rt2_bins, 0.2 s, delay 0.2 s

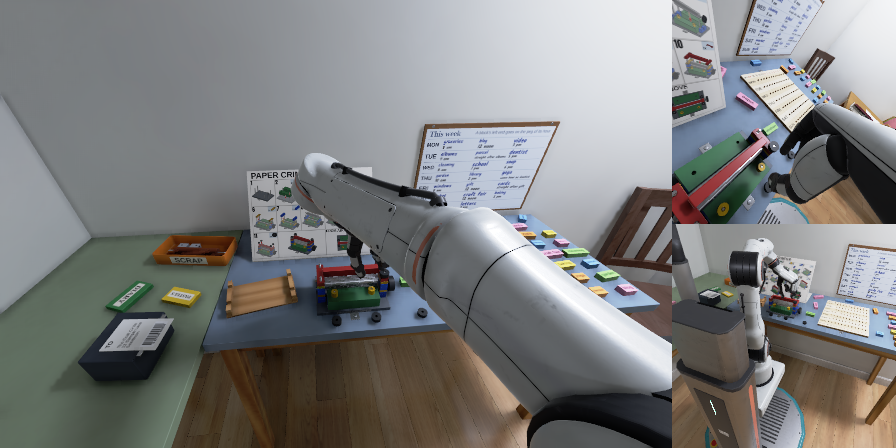R 489 7 146, 1 0 -100, 31 -95 0, 21, tips 21 37 177, 22 97 178, 9 62 106, -14 56 93, -31 55 84. Base. Camera 29 147 577, 84 -9 -54, -11 -99 0

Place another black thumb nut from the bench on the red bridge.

0 116 156 120 128 129 111 217 128 128 128 128 128 128 128 128 128 128 128 128 128 128 128 128 128 128
